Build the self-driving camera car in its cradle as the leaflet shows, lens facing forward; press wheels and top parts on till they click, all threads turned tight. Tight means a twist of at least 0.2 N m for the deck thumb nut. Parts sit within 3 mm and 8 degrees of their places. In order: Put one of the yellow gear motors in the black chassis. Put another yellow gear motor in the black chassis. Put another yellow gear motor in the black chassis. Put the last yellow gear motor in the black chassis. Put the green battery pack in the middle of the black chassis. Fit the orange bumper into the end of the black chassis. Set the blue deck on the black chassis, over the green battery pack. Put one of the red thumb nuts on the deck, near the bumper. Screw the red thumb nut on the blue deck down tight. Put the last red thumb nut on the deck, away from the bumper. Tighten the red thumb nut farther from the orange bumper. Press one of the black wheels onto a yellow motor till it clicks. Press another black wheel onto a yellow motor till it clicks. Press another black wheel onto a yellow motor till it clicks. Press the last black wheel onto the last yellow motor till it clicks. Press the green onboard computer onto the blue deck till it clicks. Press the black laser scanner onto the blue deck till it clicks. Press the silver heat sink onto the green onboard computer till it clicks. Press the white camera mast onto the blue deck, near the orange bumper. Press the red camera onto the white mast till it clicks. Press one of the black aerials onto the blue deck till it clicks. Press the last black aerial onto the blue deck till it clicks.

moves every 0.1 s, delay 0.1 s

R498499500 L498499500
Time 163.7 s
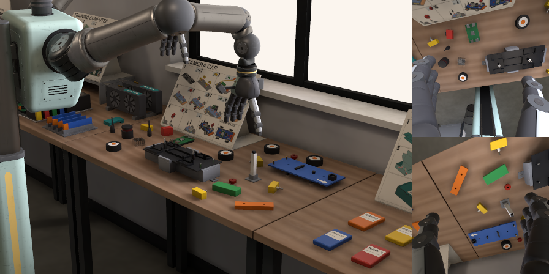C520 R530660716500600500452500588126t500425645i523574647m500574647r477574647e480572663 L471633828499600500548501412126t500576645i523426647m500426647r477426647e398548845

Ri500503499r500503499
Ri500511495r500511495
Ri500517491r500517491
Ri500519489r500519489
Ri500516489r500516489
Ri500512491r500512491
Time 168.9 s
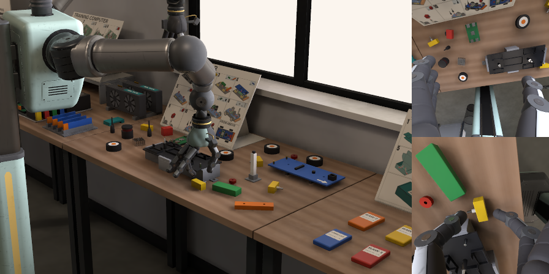C520 R497704730500600500416500445040t500470645i523603629m500528646r477603629e488597666 L471633828499600500548501412126t500576645i523426647m500426647r477426647e398549845

R499513503500491499500
R499509501500496500500
hold
hold
hold
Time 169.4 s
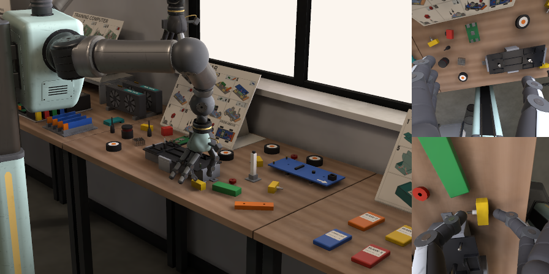C520 R497708732500600500424500435040t500470645i523603629m500528646r477603629e489599668 L471633828499600500548501412126t500576645i523426647m500426647r477426647e398548845

R498505499500501500500t500503500m500497500
R497512498t500505500m500496500
R496515498500501500500t500505500m500496500
R498514500t500505500m500496500
R498511500t500505500m500496500
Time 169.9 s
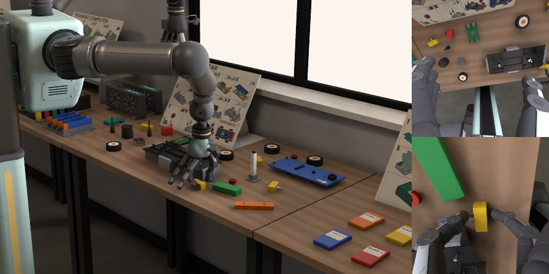C520 R496713731500600500423500436032t500474645i523603629m500524646r477603629e489601669 L471633828499600500548501412126t500576645i523426647m500426647r477426647e398549845

R499506500t500505500m500496500
R499503500t500505500m500496500
Rt500505500m500496500
Rt500505500m500496500
Rt500505500m500496500
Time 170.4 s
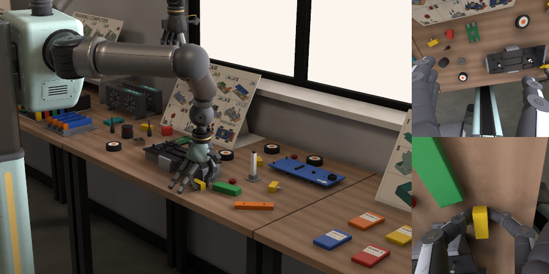C520 R496716731500600500423500436020t500480645i523603629m500519646r477603629e489603669 L471633828499600500548501412126t500576645i523426647m500426647r477426647e398549845

R498497500t500507497i500499501m500490496r500499501
R495486498500502500500t500519491i500495505m500471486r500495505
R490477496499504500500t500529484i500494505m500457472r500494505
R476482490498510502500t500530482i500494505m500455469r500494505
R466495485498514503500t500531482i500494505m500455469r500494505
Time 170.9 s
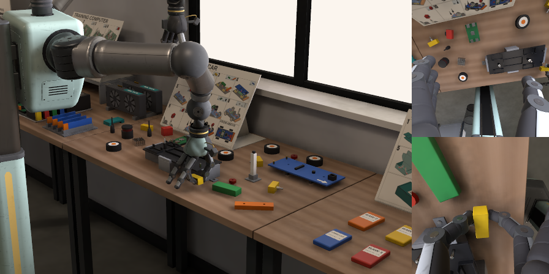C520 R493710730500600499420499440015t500484644i523598633m500516646r477598633e488601667 L471633828499600500548501412126t500576645i523426647m500426647r477426647e398549845

R472508488499511502500t500530483i500494505r500494505
R486515494499506501500i500493505r500493505
R495511498
hold
R499499501i500497502r500497502
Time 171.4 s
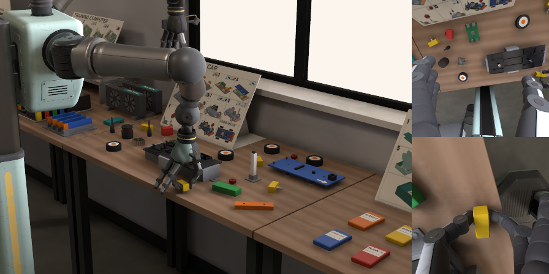C520 R484715725497600498412496452015t500484644i523589640m500517646r477589640e487604663 L471634828499600500548501412126t500576645i523426647m500426647r477426647e398549845

Ri500496502r500496502
R498499500
R499501500
R499504501i500496502r500496502
R499505501
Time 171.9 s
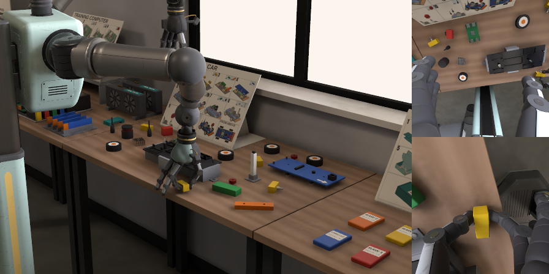C520 R484715725497600498412496452015t500484644i523585642m500517646r477585642e487605663 L471633828499600500548501412126t500576645i523426647m500426647r477426647e398549845

R498504500i500496502r500496502
hold
R498501500i500497501r500497501
hold
Rt500529484i500497501r500497501
Rt500523489i500499500m500463479r500499500
R499501500500501500500t500508497i500501500m500486495r500501500
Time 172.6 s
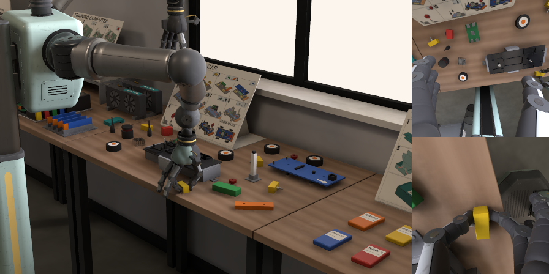C520 R484716725497600498412496452015t500484644i523578645m500517646r477578645e487605664 L471633828499600500548501412126t500576645i523426647m500426647r477426647e398549845

Rt500499500m500500501
Rm500500499
Rt500499500m500499499
R499500500t500498500m500499499
R499499500t500496500m500501499
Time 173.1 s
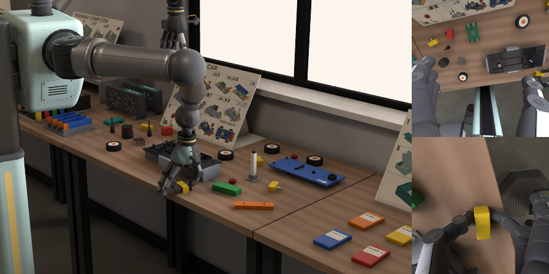C520 R484716725497600498412496453019t500483643i523580645m500520646r477580645e487606664 L471633828499600500548501412126t500576645i523426647m500426647r477426647e398549845

R499492500t500490501i500507496m500505500r500507496
R499485500500499500500t500486501i500513492m500509500r500513492
R498480500t500490501i500514492m500507500r500514492
R498480500t500495501i500513491r500513491
R499487500i500511492r500511492
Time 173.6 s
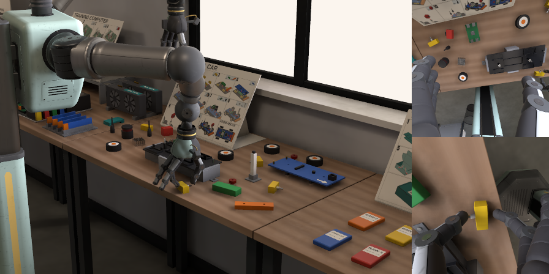C520 R484710725497600498413496452039t500471644i523593637m500528646r477593637e487603662 L471633828499600500548501412126t500576645i523426647m500426647r477426647e398549845

Ri500504496m500500501r500504496
R499499500i500504497r500504497
Ri500504496r500504496
Ri500503497r500503497
Ri500504496r500504496
R499495500500497500500t500497500i500505495m500503500r500505495
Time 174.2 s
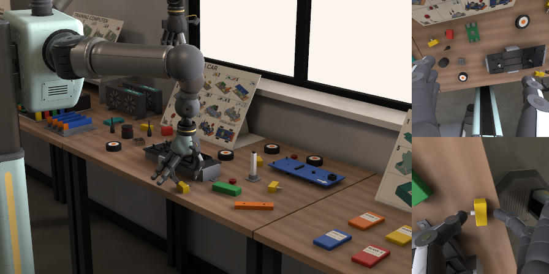C520 R484708725496600498412496452040t500471645i523597634m500528647r477597634e486602661 L471633828499600500548501412126t500576645i523426647m500426647r477426647e398549845

R499488501500492500500t500493500i500506495m500507500r500506495
R498486502500486500500t500490500m500510500
R497489502501479500500t500488500m500511500
R498494502501474500500
R499497502501473499500e502494505
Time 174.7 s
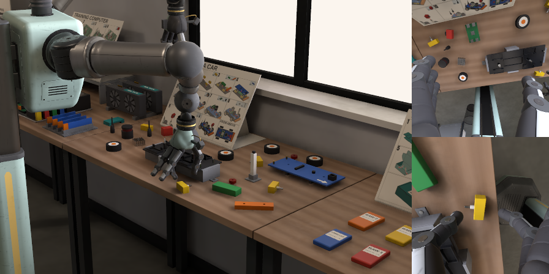C520 R483704725497600498424496435057t500462645i523602630m500537647r477602630e486600661 L471633828499600500548501412126t500576645i523426647m500426647r477426647e398549845

R498498502501473499500
R498498502501473500500
R497499502501473500500
R498498502501473499500
R498498502501473499500
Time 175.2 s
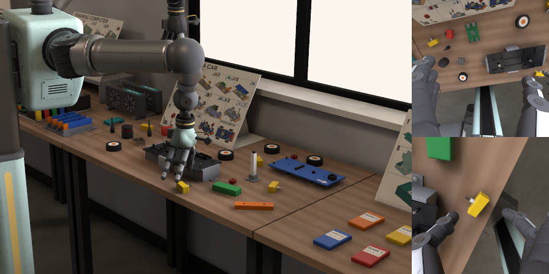C520 R483703726498600499467498406067t500457645i523603629m500541647r477603629e486598662 L471634828499600500548501412126t500576645i523426647m500426647r477426647e398548845

R498499502501473500500
R498499502501473500500e501495504
R498499502501473499500
R498499502501474499500
R497501501500474499500
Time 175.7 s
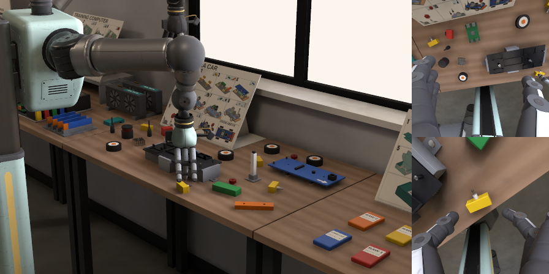C520 R483702727499600500518500402067t500457645i523603629m500541647r477603629e486596663 L471633828499600500548501412126t500576645i523426647m500426647r477426647e398548845

R498506501500479499500
R498512501500488500500
R499512501500495500500
hold
hold
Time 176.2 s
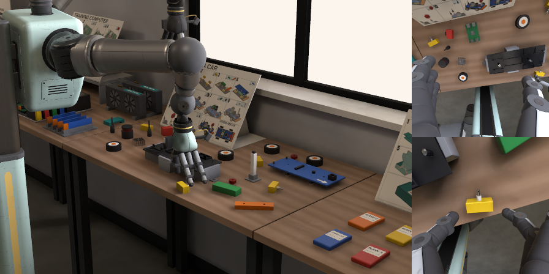C520 R482707728500600499548500412067t500457645i523603629m500541647r477603629e487598665 L471633828499600500548501412126t500576645i523426647m500426647r477426647e398548845

hold
hold
R497505500t500504500m500497500
R496511500t500505500m500495500
R497515500t500505500
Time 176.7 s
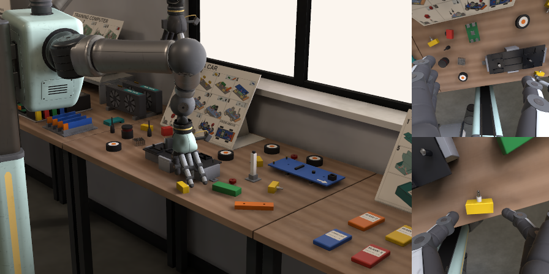C520 R482708728500600500548500412066t500457645i523603629m500541647r477603629e487599665 L471633828499600500548501412126t500576645i523426647m500426647r477426647e398548845

R499515500t500505500m500495500
R499511500t500505500m500495500
R498506500t500505500m500495500
Rt500505500m500495500
Rt500505500m500494500
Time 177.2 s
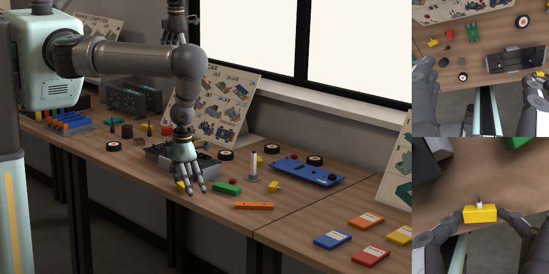C520 R482715728500600500548500412052t500464645i523603629m500533647r477603629e488603666 L471633828499600500548501412126t500576645i523426647m500426647r477426647e398548845

Rt500505500m500494500
Rt500507498i500499500m500489497r500499500
R499498500t500520494i500497503m500470489r500497503
R499488502t500532488i500494505m500454477r500494505
R500475505t500534486i500494505m500451473r500494505
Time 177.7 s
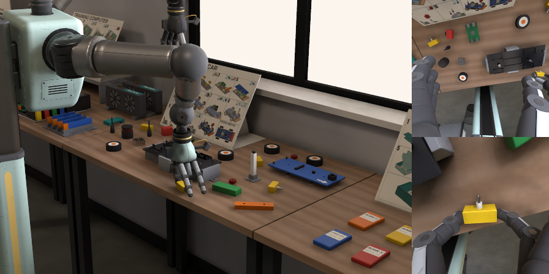C520 R482714728500600500548500412044t500468645i523601631m500529646r477601631e488603666 L471633828499600500548501412126t500576645i523426647m500426647r477426647e398548845

R503464511500498500500t500535486i500494505m500450473r500494505
R505459518500497500500i500494505r500494505
R507459526499496500500i500493505r500493505
R508464533499495500500
R510473539499494500500
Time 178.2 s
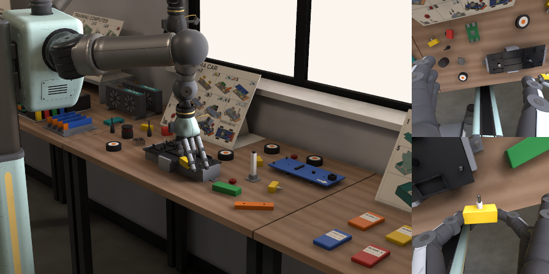C520 R485695737500600500552500415043t500469644i523591639m500529646r477591639e489594670 L471633828499600500548501412126t500576645i523426647m500426647r477426647e398548845

R512482543499493499500i500497502r500497502
R513490545499492499500i500496502r500496502
R513496547500492500500
R512501544500492500500e502498545
R511505539500493499500i500496502r500496502e500500542
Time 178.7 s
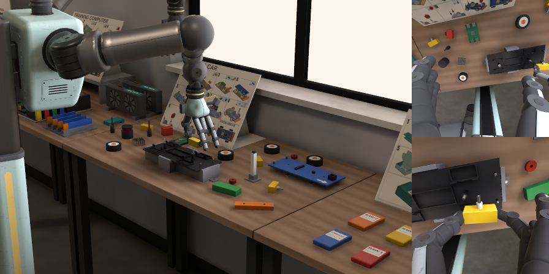C520 R492689762500600498564498423043t500469644i523585642m500529646r477585642e492588692 L471633829499600500548501412126t500576645i523426647m500426647r477426647e398548845

R508511529500495499500
R505518520500496499500
R502521509i500497501r500497501
R500519502
R499511499i500497501r500497501
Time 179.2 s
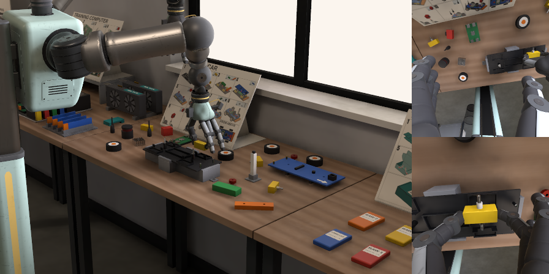C520 R495697774502600498569497428043t500469644i523580644m500529646r477580644e492592709 L471633829499600500548501412126t500576645i523426647m500426647r477426647e398548845

hold
hold
hold
R503501499502500500500
R506502499503501501500
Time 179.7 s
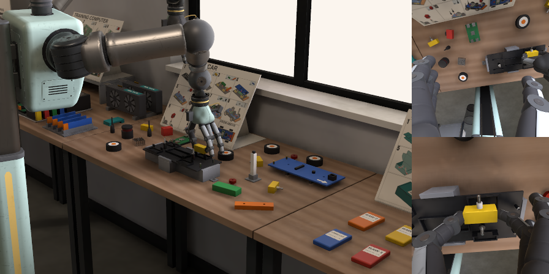C520 R495699773502600498569498428043t500469644i523578645m500529646r477578645e492594709 L471633829499600500548501412126t500576645i523426647m500426647r477426647e398548845

R504502499502501501500
R501500499
hold
hold
R499500501
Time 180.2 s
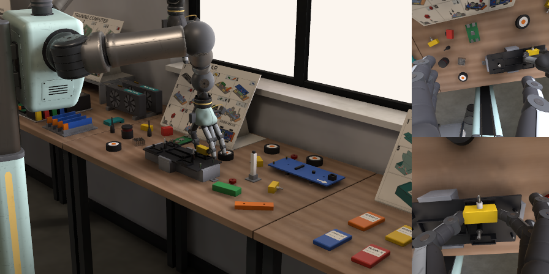C520 R497700773501600501569500427043t500469644i523578645m500529646r477578645e493594707 L471633829499600500548501412126t500576645i523426647m500426647r477426647e398548845

R500501501
R499503500
R498505499
R498507499
R498507499
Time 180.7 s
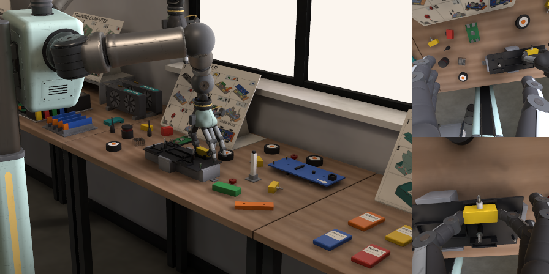C520 R497702773501600501569500427043t500469644i523578645m500529646r477578645e493596707 L471633829499600500548501412126t500576645i523426647m500426647r477426647e398548845

R498504499
hold
R499500500
hold
Rt500526491m500460483
Rt500509498m500485497
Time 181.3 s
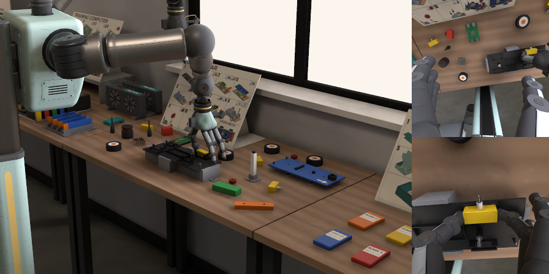C520 R497704773501600501569500427044t500469644i523578645m500530646r477578645e493597707 L471633829499600500548501412126t500576645i523426647m500426647r477426647e398548845

Rt500499500m500500501
hold
R499499500m500500499
Rt500499500m500500499
R499498500t500498500m500502500
R499491499500501500500t500493500i500508496m500506500r500508496
R499483499t500492500i500514492m500508500r500514492
R499479500t500494501i500514492m500505500r500514492
R499480500i500513491r500513491
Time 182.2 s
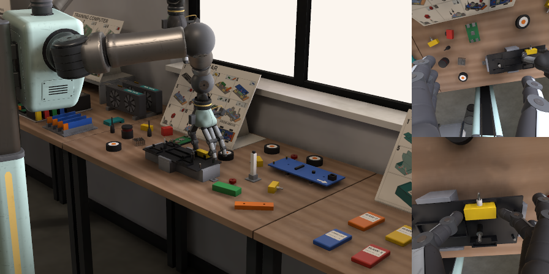C520 R497700773501600501568500427057t500462644i523585641m500537647r477585641e493595707 L471633829499600500548501412126t500576645i523426647m500426647r477426647e398548845

R499487500t500499500i500510492r500510492
Ri500509493r500509493
R499499499i500505496r500505496
Ri500503498r500503498
Ri500501499r500501499
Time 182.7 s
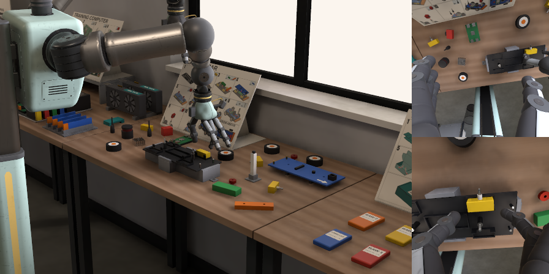C520 R497695773501600501568500427062t500459645i523601630m500539647r477601630e492592706 L471633829499600500548501412126t500576645i523426647m500426647r477426647e398548845

hold
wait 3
R505490494500504500500t500497500m500503500
R514480487500509500500
R525478478500515500500
R534481471500521500500
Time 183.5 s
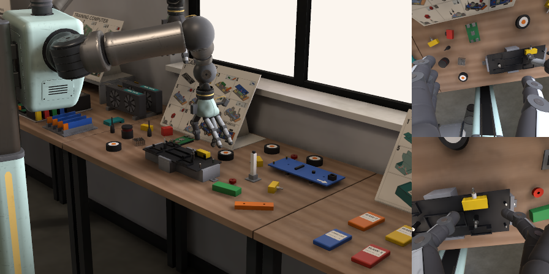C520 R500691771501600501563500422066t500458645i523602629m500541647r477602629e492590702 L471633829499600500548501412126t500576645i523426647m500426647r477426647e398548845

R539485467500524500500
R540489466500525500500e498496478
R540494466500525500500
R540498467500525500500
R539504467500525500500
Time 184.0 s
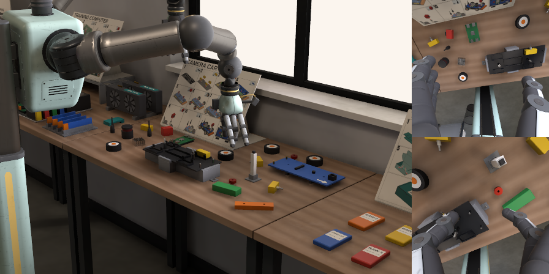C520 R521684753501600501524501403067t500457645i523602629m500542647r477602629e492588689 L471633828499600500548501412126t500576645i523426647m500426647r477426647e398548845

R538509467500524500500
R537514468499523500500
R536517470499522500500
R531519474500520500500
R526522478500517499500
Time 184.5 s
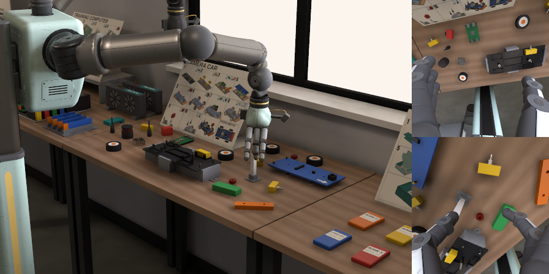C520 R543690736499600500479500402067t500457645i523602629m500542647r477602629e493594686 L471633828499600500548501412126t500576645i523426647m500426647r477426647e398548845

R517526485500512499500
R509528492500506499500
R503526497500502499500
R499521500
R498511501
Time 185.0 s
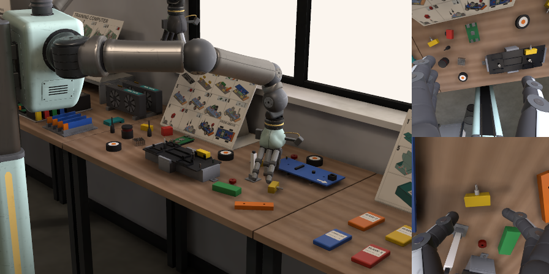C520 R552705728499600501461500408067t500457645i523602629m500542647r477602629e494604690 L471633828499600500548501412126t500576645i523426647m500426647r477426647e398548845

hold
hold
hold
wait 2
R498498501
hold
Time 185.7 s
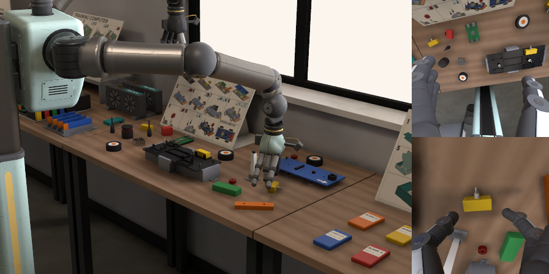C520 R552708728500600501461501408067t500457645i523602629m500542647r477602629e494606690 L471633828499600500548501412126t500576645i523426647m500426647r477426647e398548845

hold
hold
R502504501500501500500t500504500m500497500
R504509501t500505500m500495500
R502513501t500505500m500495500
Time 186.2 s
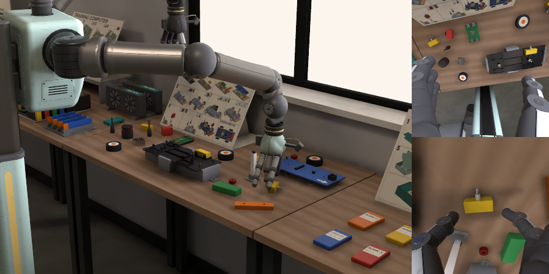C520 R553709729500600501460501408065t500458645i523602629m500540647r477602629e494607691 L471633828499600500548501412126t500576645i523426647m500426647r477426647e398548845

R500514500t500505500m500495500
R499510500t500505500m500495500
R499505500t500505500m500495500
R499501500t500505500m500495500
Rt500505500m500495500
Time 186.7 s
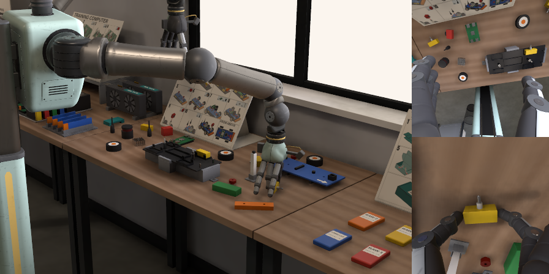C520 R554715729500600501460501408051t500465645i523602629m500533647r477602629e494611695 L471633828499600500548501412126t500576645i523426647m500426647r477426647e398548845

Rt500505500m500495500
Rt500506499i500500501m500491498r500500501
R497497500t500518495i500497503m500471490r500497503
R493487500500502500500t500530489i500494505m500455478r500494505
R486477500500506500500t500534486i500494505m500451474r500494505
R471475502500512500500t500535486i500494505m500451474r500494505
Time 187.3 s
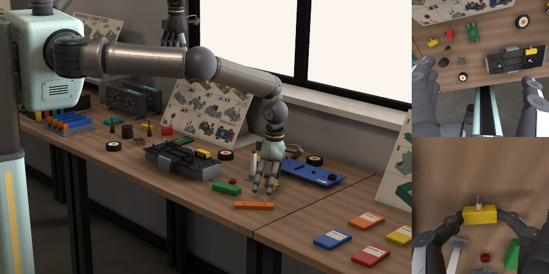C520 R552712729500600501458501409043t500468644i523599633m500529646r477599633e494610693 L471634828499600500548501412126t500576645i523426647m500426647r477426647e398548845

R456479502500518500500i500494505r500494505
R449485503500521501500i500493505r500493505e494491466
R447490504500522501500i500493505r500493505
R446493504500523501500
R446494504500523501500i500495503r500495503
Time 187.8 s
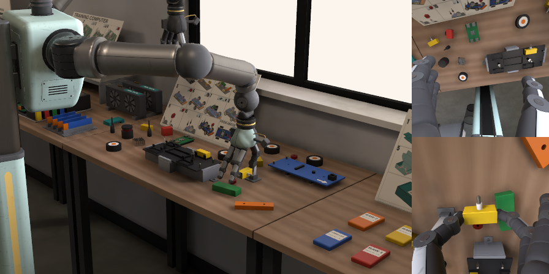C520 R528703730500600501428501430043t500469644i523590640m500529646r477590640e491604674 L471633828499600500548501412126t500576645i523426647m500426647r477426647e398548845

R447494503500523501500
R447494504500523502500
R447494507500523502500i500498501r500498501e498497495
R448494512500524501500e502491505 Le502501499
R450493520500525501500i500498501r500498501e506487515
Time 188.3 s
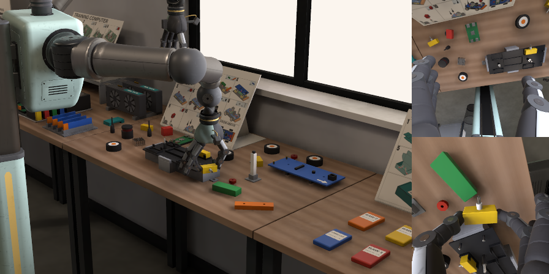C520 R499701733500600502405500468043t500469644i523585642m500529646r477585642e487604664 L471633828499600500548501412126t500576645i523426647m500426647r477426647e398548845

R455493527500525502500e509490528
R462493534499524502500i500498501r500498501e512495537
R466494539499524502500e512491546
R469494542500523501500e509487551
R471493544500523501500i500498501r500498501e506493552
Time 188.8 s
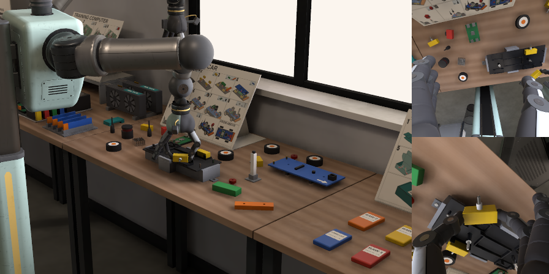C520 R478698750499600501401499513043t500469644i523583643m500529646r477583643e492599680 L471633828499600500548501412126t500576645i523426647m500426647r477426647e398548845

R472493544500523501500e503499551
R472494544500523501500e499494553
R472494544500523501500e495491554
R474494542500522500500e492494550
R475496539500520500500
